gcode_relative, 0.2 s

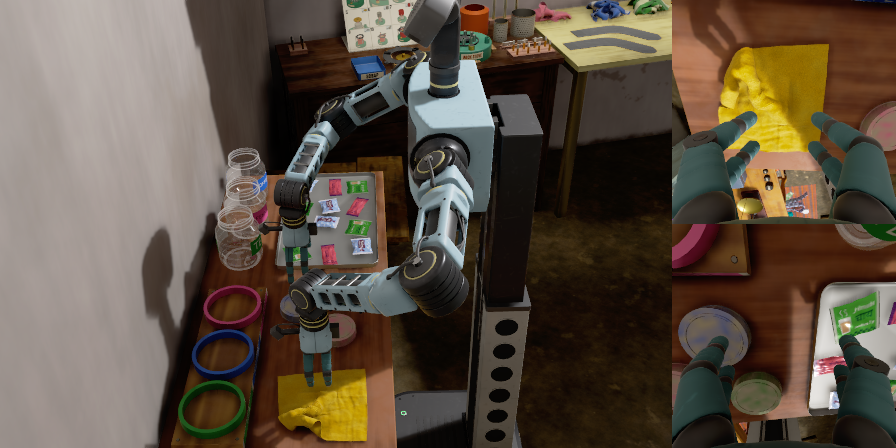R 405 -28 80, -1 -9 -100, 0 -100 9, 112, tips 19 -66 131, 19 66 131, -19 66 131, -19 -66 131. L 336 358 95, 0 -1 -100, 5 -100 1, 55, tips 19 36 131, 19 -36 131, -19 -36 131, -19 36 131. Base. Camera 204 1459 1272, 6 -81 -59, -100 -3 -6

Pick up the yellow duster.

T1 G91 G1 X-0.2 Y-0.6 Z-0.5
T2 G91 G1 X-0.1 Y-0.4 Z-22.1 A0.3 B-0.3 C0.5 S56.4
